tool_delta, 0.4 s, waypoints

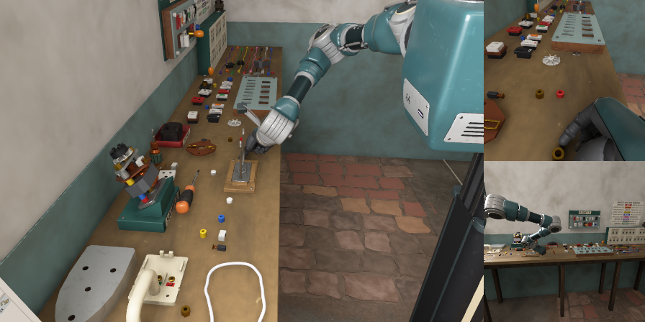R 5 560 991, -52 84 16, 29 0 96, 11, tips 15 29 125, 15 66 126, 6 44 75, -10 40 66, -22 39 60. Base. Camera 1375, 0 51 86, 100 0 0

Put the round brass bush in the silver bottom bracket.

R501500501500500500490t500505499i500491499m500500500r500500500l500500500
